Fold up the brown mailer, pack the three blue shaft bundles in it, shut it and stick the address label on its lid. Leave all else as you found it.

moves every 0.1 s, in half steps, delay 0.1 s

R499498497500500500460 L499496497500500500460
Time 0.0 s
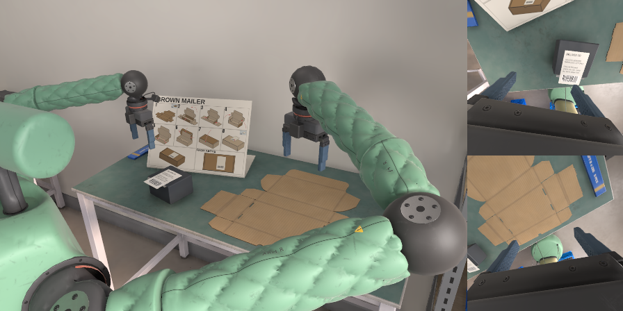C527 R543627483500600500566500425110e565591360 L414646563500600500566500425110e289612562

R512510499501498498460 L519504494501498498460
R529532505504494497460 L546516491504496497460
R550556509506492497460 L578528485506492497460
R565570510507490495460 L598534483506490497460
R570574513507488495460e512542502 L605538482506490494460e601438527
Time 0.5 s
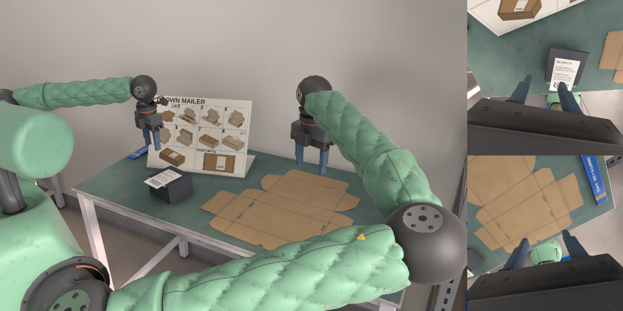C527 R551635485502600502569500427056e566595359 L425651561501600502569501427043e297607565

R570574513508486493460 L605538482506488494468
R570574513508486493474 L604538484507488492500
R570574513508486493500 L606540485507490492500
R571578516508488493500 L609540484507490492500e624462519
R569578515508488493500 L610540482507488492500e628466515
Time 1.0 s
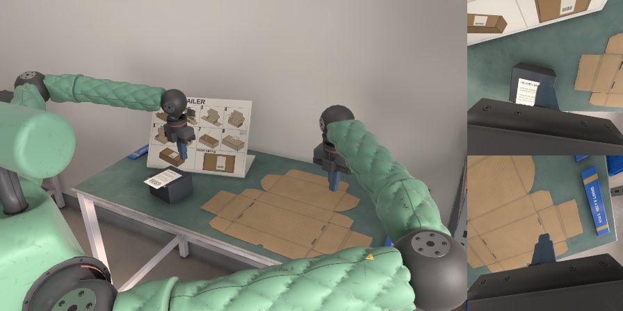C527 R569655489506599509577501436000e569606357 L452662558505600508575501434000e322594572

R569578512508486493500 L608538481508488493500e630472511
R566578513508486493500 L606540480507488495500e629484509
R558580511507490492500 L605540482506490494500e630488504
R552586510506492494500 L606544480507490492500e632496501
R535578507505494496500 L601544482507490492500e624504497
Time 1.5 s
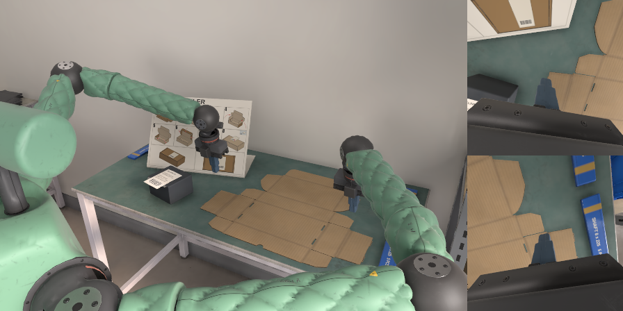C527 R586677493510598516583500445000e571618357 L480673554509599514582501442000e353587574

R515568501 L596548482506492494500e624514494
R503544499 L573554487e599522497
L536562492501498498500e567530502
L505548498
L495522502
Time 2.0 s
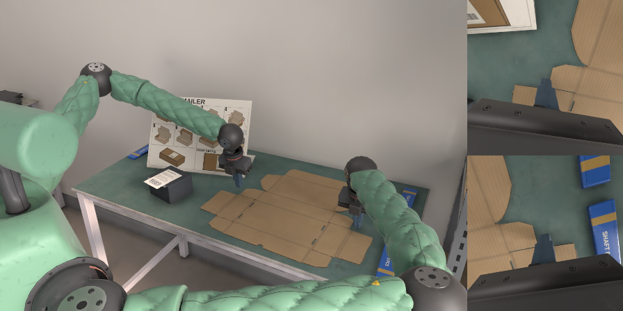C527 R590690494511598518585500447000e572624358 L498688551510598517585501447000e377589573

L497500501
hold
R498498499
hold
hold
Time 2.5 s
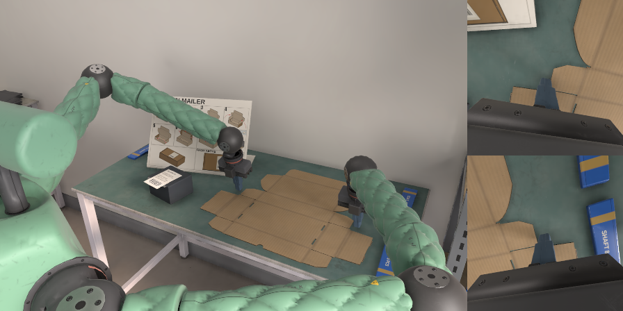C527 R589690493511598518585500447000e572624358 L498689551511598517584500446000e378590573

R496494500 L496494500
hold
hold
hold
R498498499 L498500499
R497504501 L497506501
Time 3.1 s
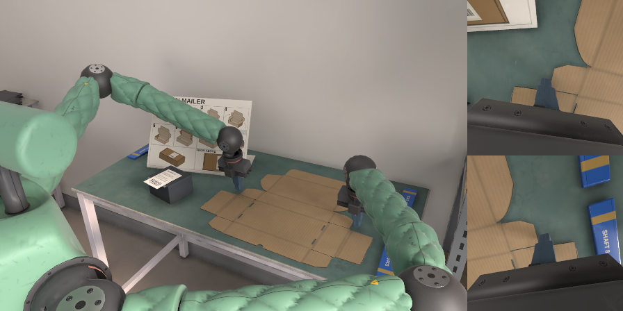C527 R589689494511598518585500447000e572624358 L498689551511598517584500447000e377590574

R497512501 L497512501
R497516501 L496516503
R499514502 L496516503
R497508501
L497502501
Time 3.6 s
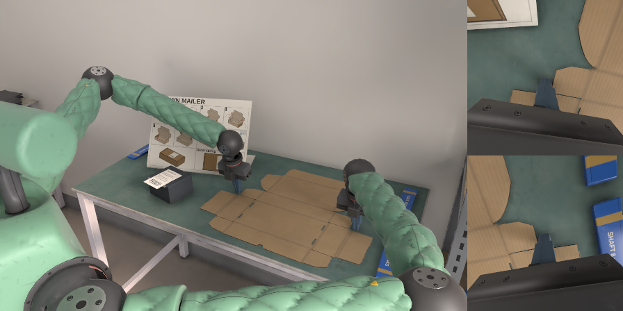C527 R589692494511598518585500447000e572625358 L497693552511598517584500446000e377592574

hold
hold
R490502506 L507502495
R483502511 L516500488
R483494511 L516492488
R488484505 L508482493e519494494
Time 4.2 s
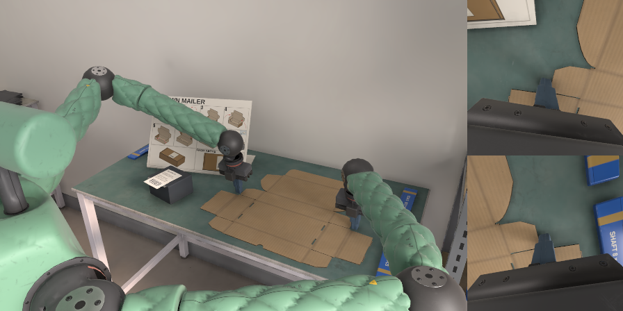C527 R588692495512598518584500446000e572626359 L499693551511598518585500447000e379592574

R488468505 L506468494
R483456507e498484520 L507456490
R479456509 L512456486
R481466510 L513466489
R502512496 L495512502
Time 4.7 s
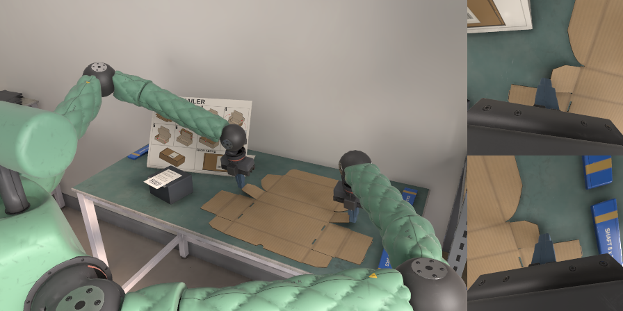C527 R586685496512598517584499446000e572621360 L500686550510598518585501447000e380588572

R522552485 L474552515
R516550488 L481550510
R494512503 L504510497e519508499
R482472508 L514472487e525490491
R479452509 L515452485e524486490
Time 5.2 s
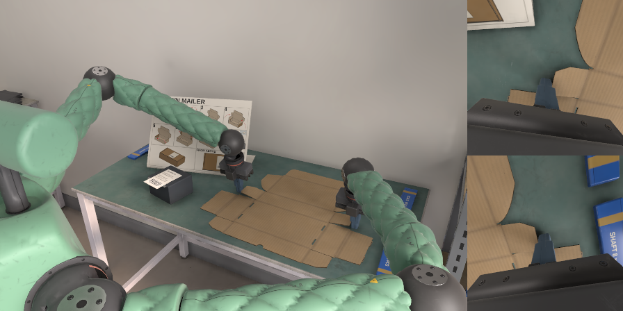C527 R588692495511598517585500447000e572625359 L499692551511598517584500446000e379592574

R471442516 L524444481e529484488
R460446524 L534448475
R449460531 L547460468
R441472538e496488550 L557472462
R438490539e496494550 L560488460
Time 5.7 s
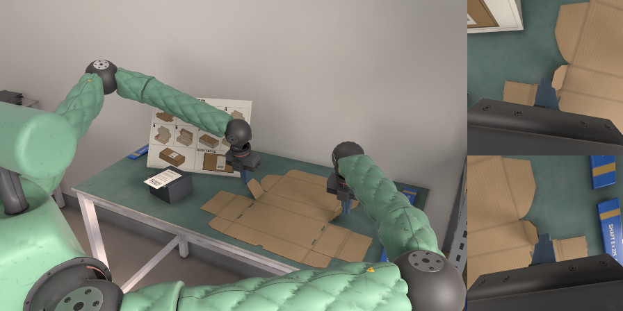C527 R580680500511598518585500447000e571620363 L506680546511598518585500447000e385586570

R437500536e496502550 L559502462
R438520535e496510550 L555522461
R443536533e497522548 L551536464
R459546526e498530542 L538546473
R471544516e498528533 L524544481
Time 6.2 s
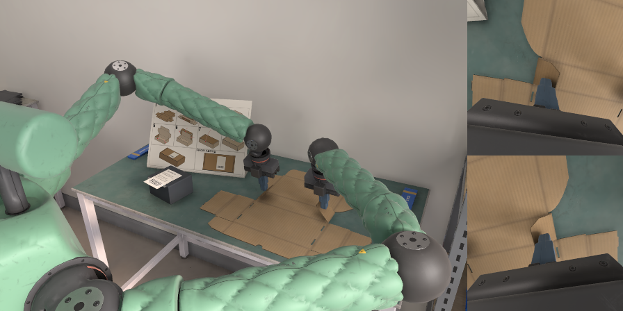C527 R565683509511598518584500447000e570619374 L521683537510598517585501447000e402587565

R496502500 L499504497501500498500
R517458486 L477458513e482490504
R539436471 L454436525e453478511
R554446463 L440446536
R560474460 L435474540
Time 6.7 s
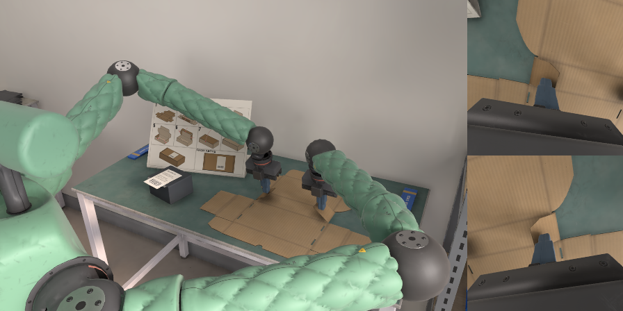C527 R566682508511598518585500447000e570618372 L520682537511598518585500447000e400585565

R562496456 L433496539
R555510436 L418510522e436512522
R546512411 L400514505e425508521
R536512396 L389512490e419510520
R534512395 L390512488e420516518
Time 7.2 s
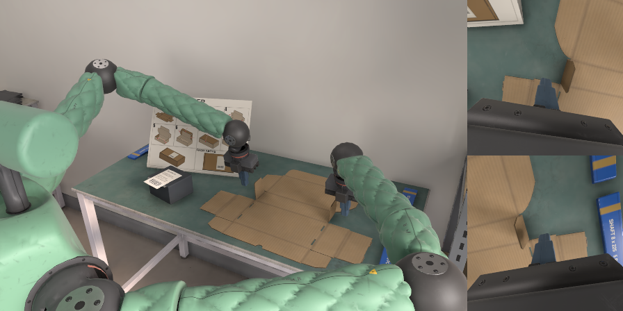C527 R581681494511598518585500447000e571619357 L501681544511598518585500447000e380585571

R537520397 L390520493e421522516
R537524406 L398524495e423528515
R534530421 L412532498e429558523
R528530440 L429532500e443564521
R516520466 L458522502e473542513
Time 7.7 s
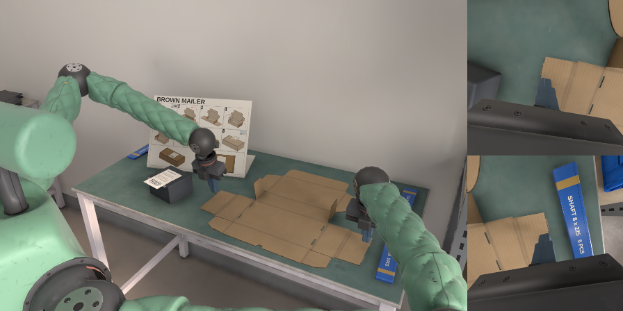C527 R590686469511598518585500447000e570624334 L475686542512598518585500447000e356591575

R505506487 L484506500
hold
hold
R494506499 L499506497
R490514497 L499514497
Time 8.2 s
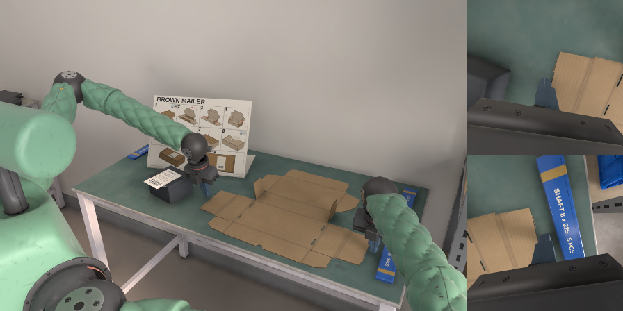C527 R593690465511598518585500447000e569625330 L469690542511598518585500447000e351596577

R489516499 L500516496
R492508502 L505510496
R490502506 L508506493
R486500509 L509500491
R487492507 L507490495
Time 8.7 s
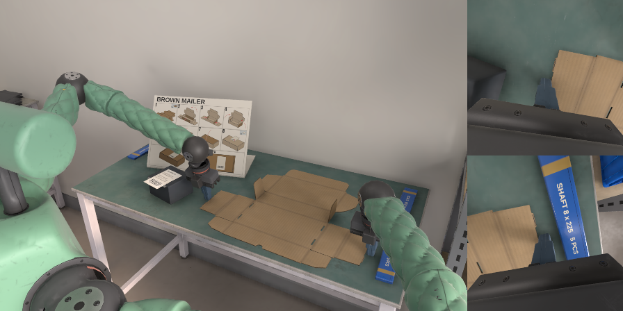C527 R591692465511598518584500447000e569626330 L470693541511598518585500447000e354597577

R490478506 L506476497
R487452507 L508452493
R481430510e502476517 L511432488e509472491
R475420514e502470522 L517422484e516462488
R469420520e502470526 L527420480
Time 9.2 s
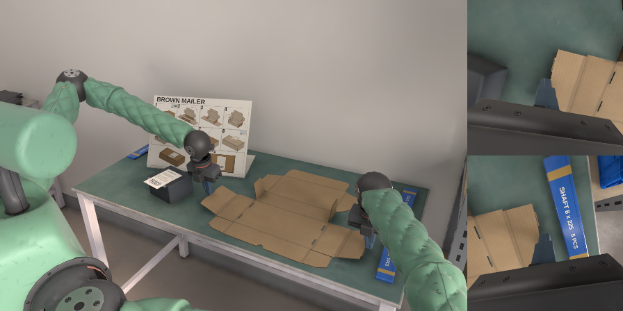C527 R589685466512598517584499446000e569623330 L472685540510598518585501447000e354594576

R463426523 L535424478
R459434526 L538434475
R455440528 L543442471
R456452526 L539454474
R488490505 L508490493
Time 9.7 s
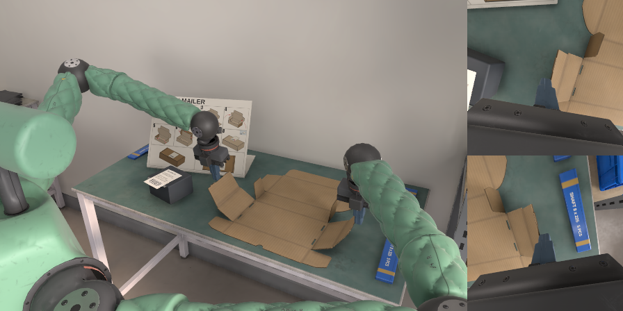C527 R581668471511598518585500447000e569616335 L481668535511598518585501447000e361584573

R526524482 L470526518e479520509
R544544469 L450548530e460534515
R544544469 L450544530e461534513
R538518473 L456518526
R526488473 L463486514499500502500
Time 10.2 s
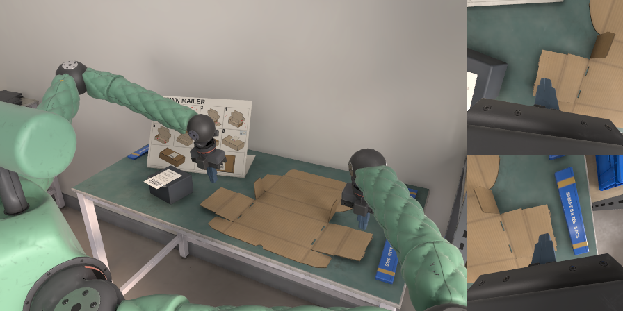C527 R586673468511598518585500447000e569619332 L476673538511598518585500447000e356588574

R483472456494500503500 L465474468494500503500
R434478437487500507500e493490471 L469480415489500508500e517488498
R405494433484500509500e493490471 L478496386485500510500e548484496
R402514445485500510500e497500485 L492514389485500510500e571488495
R415552472483500511500e505514512 L510550410483500511500e585510503
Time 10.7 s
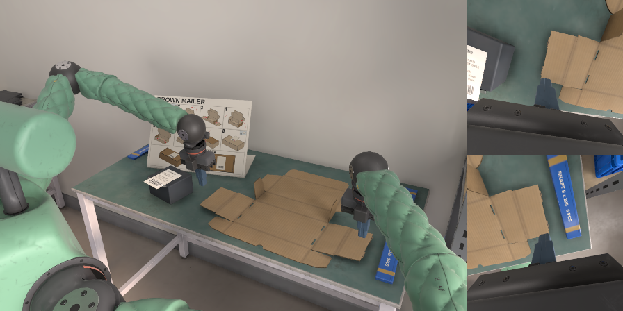C527 R578670456508599511585500447000e567617323 L468670526507599511585500447000e353587574

R437578498485500510500e513522539 L524580443484500509500e587534508
R458590514486500509500e515528549 L526592473487500507500e574544510
R476574514e511530538 L518576492494500503500
R486540509e507520524 L506540497
Re503508511
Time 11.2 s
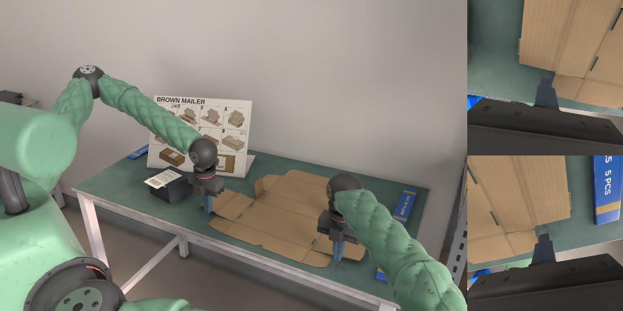C527 R565689455500600500585500447000e569622328 L473689513500600500585500447000e371592575

hold
L498498499
hold
hold
R499498502
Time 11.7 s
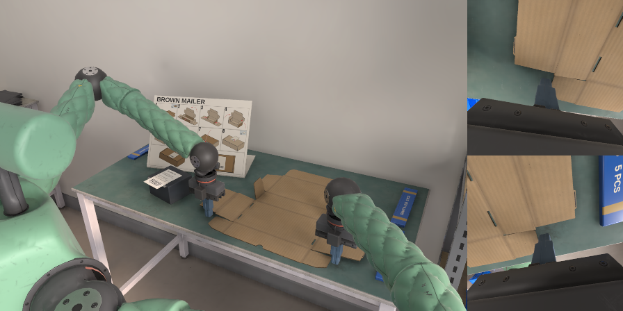C527 R564690454500600500585500447000e569623329 L473690512500600500585500447000e372593575

R499496502 L497498501
R499496502
hold
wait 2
R499504502 L500506500
R498510504 L503512499
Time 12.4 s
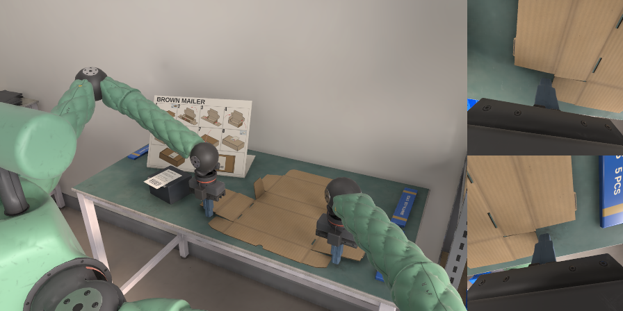C527 R564690455500600500585500447000e569623329 L473691513500600500585500447000e372593575

R495514504 L504514500
R493510505 L504510497
R490504506 L506504494
R486500509 L509500491
R487494507 L508494493
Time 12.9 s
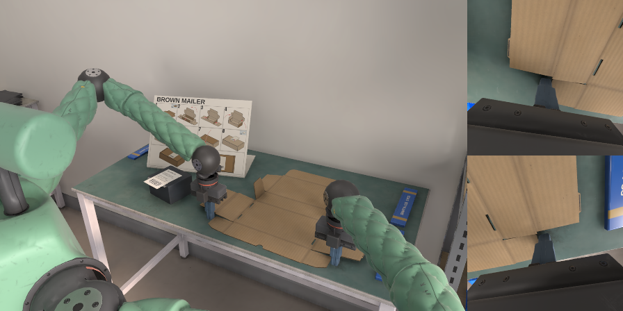C527 R564693456500600500585500447000e569624330 L474693512500600500585500447000e374594575

R490482506 L506482497
R487468507 L507468495
R483456507 L509458491
R479458509 L513458489e513484493
R481468510 L512468491
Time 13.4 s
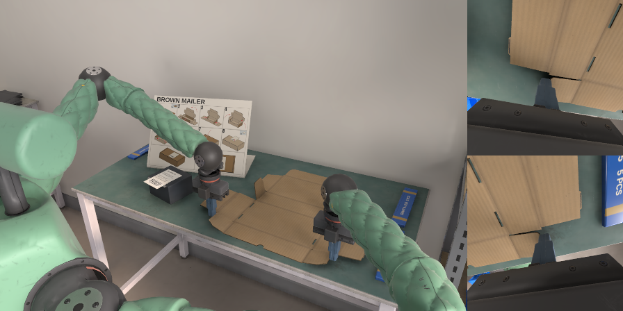C527 R562688457501600499585499447000e569622331 L476688511499600501585501447000e375592574

R501510498 L494510503
R521552486e501524494 L474552515
R512550491 L481548510
R494512503 L502512496
R480474507 L513474489
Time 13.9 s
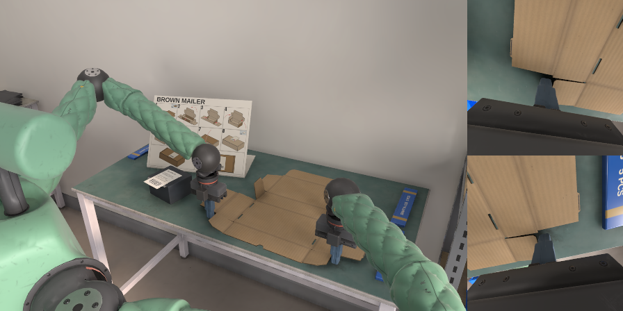C527 R564692456500600500585500447000e569623330 L474692513499600500585501447000e373594575

R479452509 L514454487e518480492
R471444516 L523444483e527474487
R460448524 L534450475e543476484
R449460531 L548460469e557482483
R441472538 L557472462e572488480
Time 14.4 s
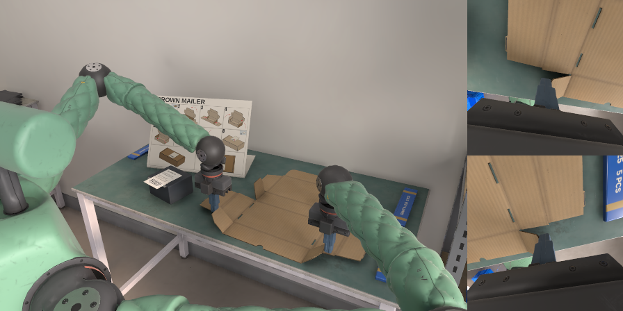C527 R558682459501600500585500447000e569619333 L479683509500600500585500447000e378588573

R437488541 L560488460e579496479
R436500538 L558502461e579502479
R438520535 L555522461e581514480
R443534533 L550536466e578524483
R456548526 L539548474e567532489
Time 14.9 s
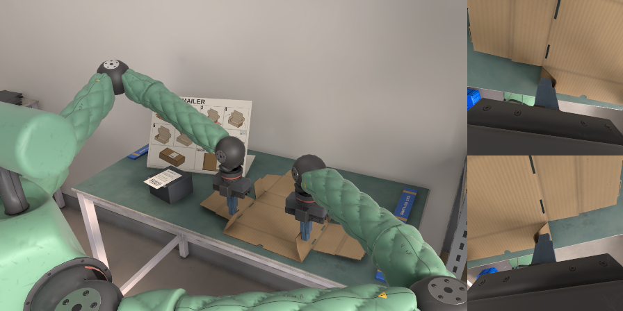C527 R543681469500600500585500447000e571617346 L494682500500600500585501447000e396586567

R473542517 L522542485e543530496
R495504502 L499504497e511512501
R517460486 L477460513e473494508
R538438473 L456438526e441484516
R551448464 L441450534e427492522
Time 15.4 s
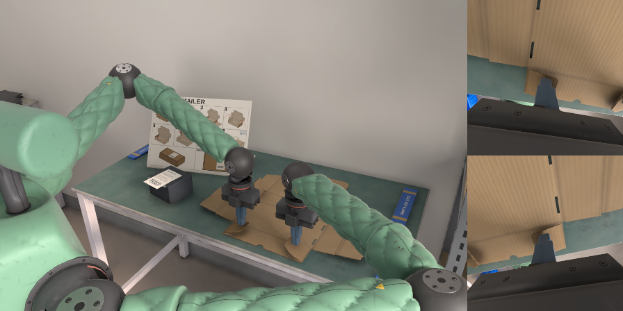C527 R540686471500600500585500447000e571618350 L499686497500600500585500447000e402588566

R560472460 L435472540e426504524
R563490459500500500540 L435490540499500502540e428510525
R551482460500500500540 L445482530
R538464464498500499540 L456464515
R520466476498500499529 L473468504
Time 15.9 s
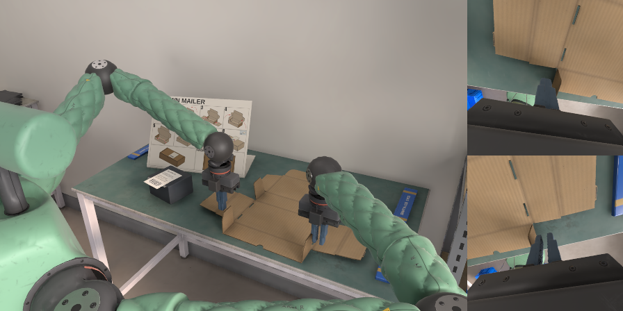C527 R554678461500600500585500447021e570617336 L484678506500600500585500447000e382586571

hold
L497498501500500500500
hold
hold
hold
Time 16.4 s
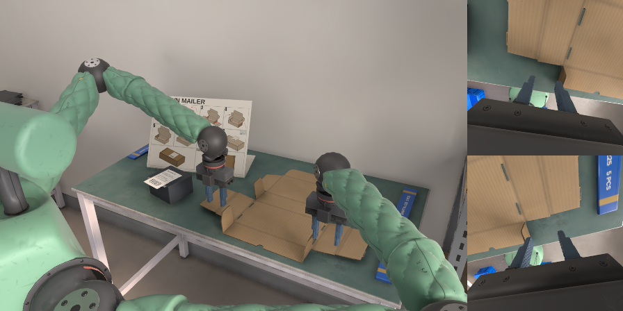C527 R557675458500600500585500447050e569616333 L480675506500600500585500447040e378585571

hold
hold
R496496500
L496496500
R496494498
hold
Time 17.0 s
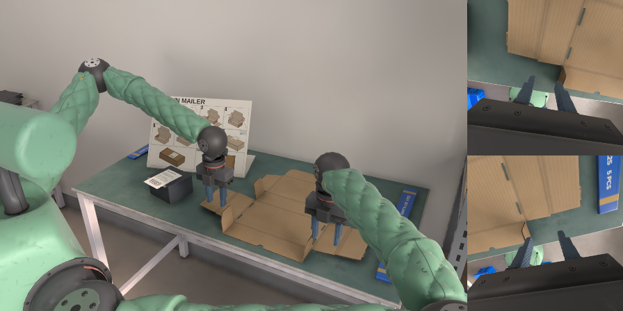C527 R557674458500600500585500447050e569616333 L480675506500600500585500447040e378585571

L498498499
R497498501
R495494504502508501500 L500496496507500495500
R494484511506524501500 L502490488517500489500
R494478515508536502500e501492512 L507486479526500482500e533464477
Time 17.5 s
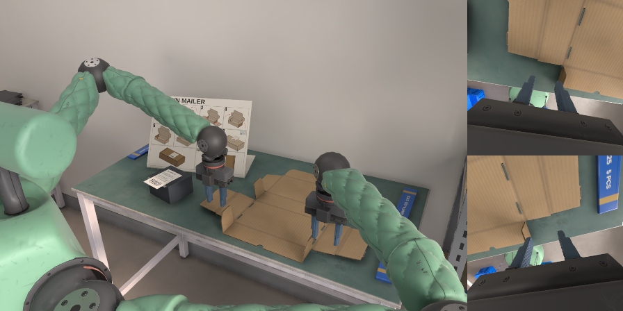C527 R556674458500600500584500445050e569616333 L480674506501600502585500447040e378584571

R496476516508540502500 L508484477529500479500e535456473
R497478519506540501500 L508488477531500480500
R496480520507540499500 L508490477531500480500
R498484521508538502500 L508494477531500480500
R498484521508540502500 L508496477531500480500
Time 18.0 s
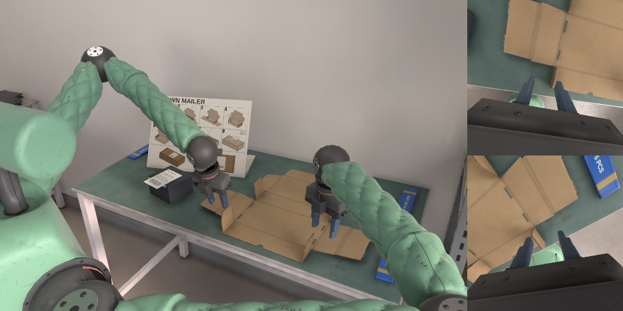C527 R556669463500600507561505421050e569614333 L483672501516595526585500447040e386573564

R499486522508540502500 L509502480529500479500
R498488524509540500500 L510508482529500479500e571478461
R500492525509540500500 L510520490530500482500
R501492523508538502500 L512538499530500482500
R503494524508538502500e502496522 L513552509528500481500
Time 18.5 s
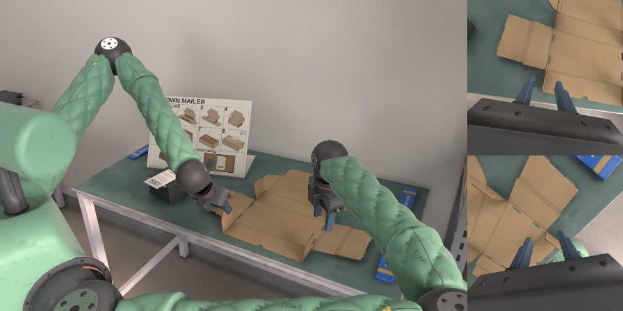C527 R556667469502599514529513405050e569613336 L486674496531580550585500447040e403566554

R504496527506538501500 L512556516526500482500
R503494529507540499500 L509542514521500486460
R502494526508540502500 L502520505511500492500
R502494526509540500500
R505496525509540500500
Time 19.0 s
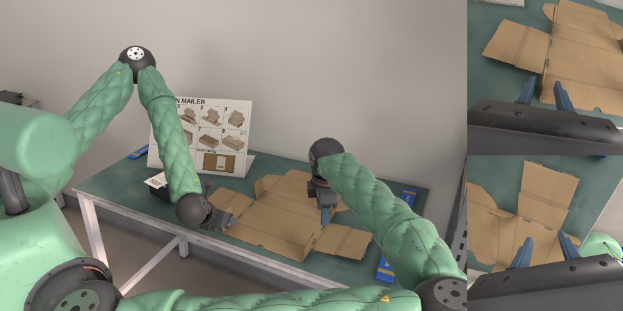C527 R558666475506598519495519402050e569612340 L489685499541564565585500447025e419572550

R504496527508538502500
R504496527508538502500e503498529
R504498527508538502500e502494530
R504496527509540500500
R502496522506532501500
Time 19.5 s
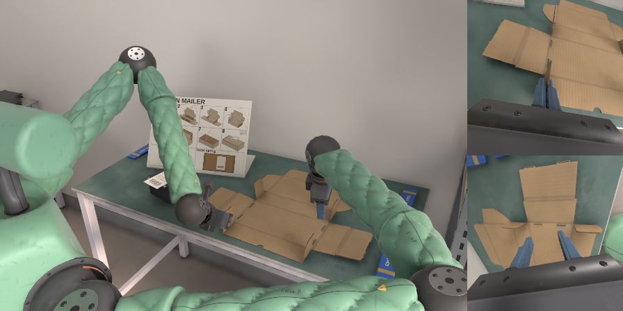C527 R559666482512597523461525411050e570611345 L489685498541564565585500447002e420572550

hold
hold
hold
hold
L501496503488500509500e476500514
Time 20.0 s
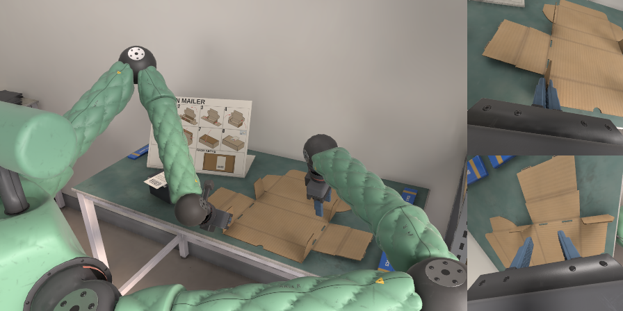C527 R560666485514596523449527418050e570610347 L489685498541564565585500447002e420572550

R497496501 L504492505474500518500
L504490509466500520500
L504490509466500520500e438514539
L504492509466500520500e446516532
L505492507466500520500e452522533
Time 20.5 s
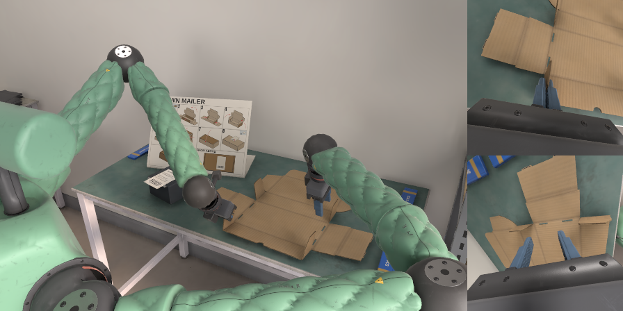C527 R560666485514596523449527418050e570610347 L490684500531580551585501447002e408572556

L504492509466500520500e457528534
L503494511465500522500e464536533
L503494511465500522500e469540531
L505494512466500520500e478544529
L505496512464500519500e484546525
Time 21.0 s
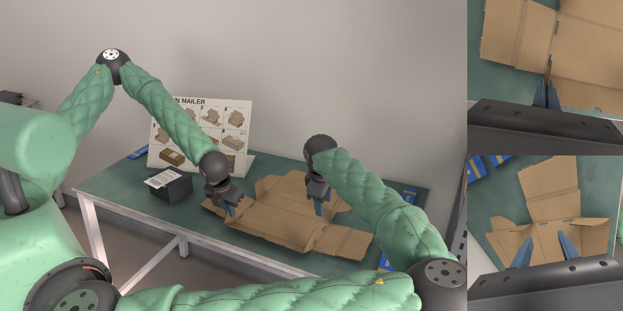C527 R560666485514596523449527418050e570610347 L492682502515596525584501447002e396577563

L505498512465500522500e490550527
L505498512465500522500e496556525
L505500512465500522500e505558521
L505500512465500522500
L504500514465500522500
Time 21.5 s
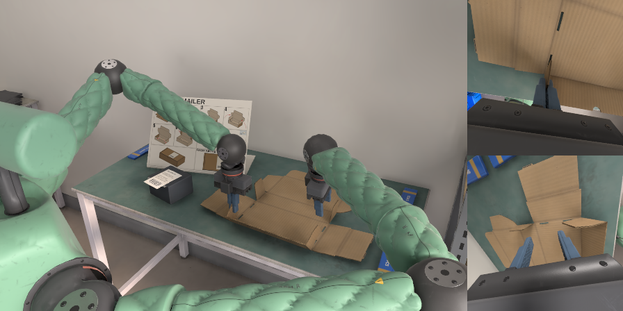C527 R560666485514596523449527418050e570610347 L494681505497600495584500446002e392587569

L504504514468500521500
L505504512468500521500
L505506512467500523500
L505506512465500522500e527560508
L503508511465500522500e529554505
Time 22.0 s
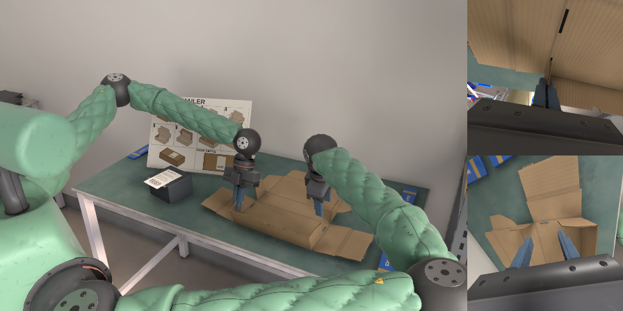C527 R560666485514596523449527418050e570610347 L496682509479592467585500447002e393600573

R498500499 L503508511468500521500e529560505
R497520496 L502508508468500521500e533562502
R498540495 L502508508469500520500
R497546496500502500500 L502506505479500514500
R498534499
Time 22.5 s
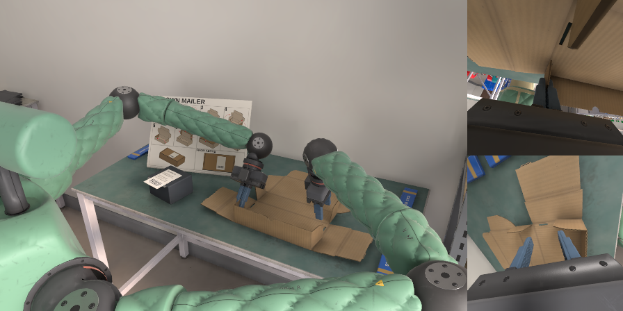C527 R560670484514596523449527418050e570612346 L497684511465574443585500447002e398612574

R496516500501500498500
hold
hold
hold
L496498498496502503540
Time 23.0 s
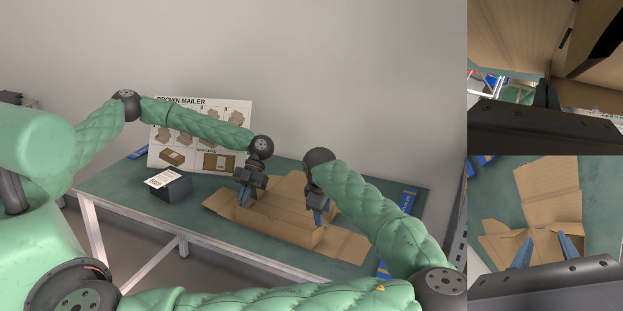C527 R560675484515596523449528419050e570614346 L498685512463572441585500447002e399613574

L496498498496502503540
L496498498497500501537
hold
hold
hold
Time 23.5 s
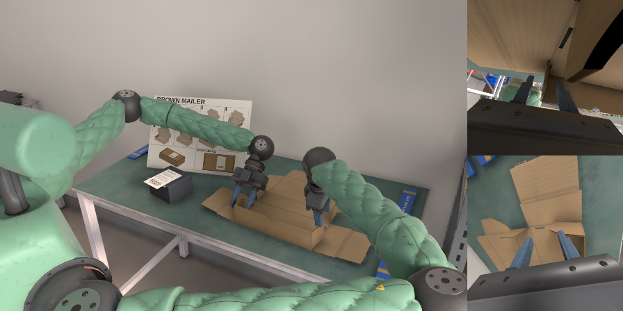C527 R560675484515596523449527419050e570614347 L498685512463571440585500447045e399614574

L509488516499500502500
L529470547
L544466574496502503500e539506487
L552476585496502503500e550514484
L553496583496502503500e561524480
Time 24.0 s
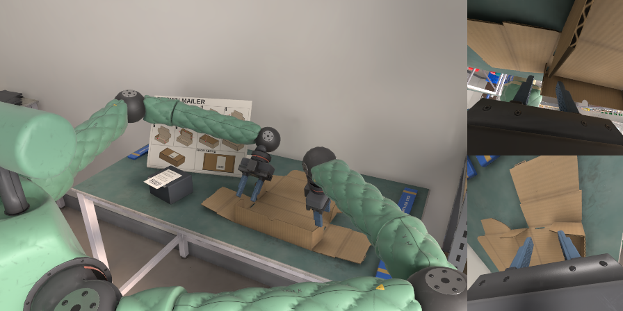C527 R560675484515596523449527419050e570614347 L504680522461569439584500446045e402614573

L554512581496502503500e562530477
L550524575e568538475
L542528561497500501500e562542477
L530524541e552536480
L511510517
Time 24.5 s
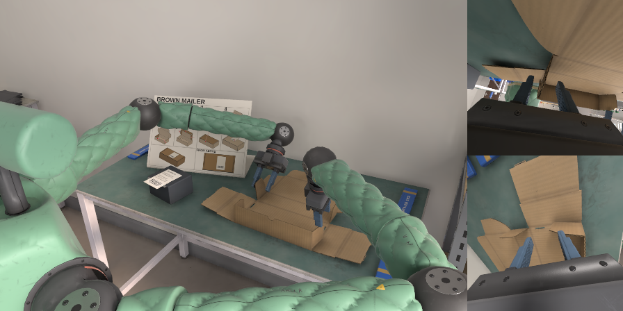C527 R560675484514596523449527419050e570614347 L517685541460566437584500446045e414619569

hold
L496498500
L498498499500500500460
L498498499500500500460
L498498499500500500460
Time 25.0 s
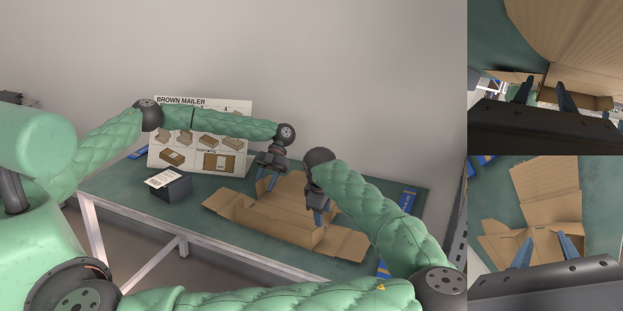C527 R560675484515596523449527419050e570614346 L518685542460566437584500446045e416621568

L497498501500500500461
hold
hold
hold
hold
L496494495514500491500
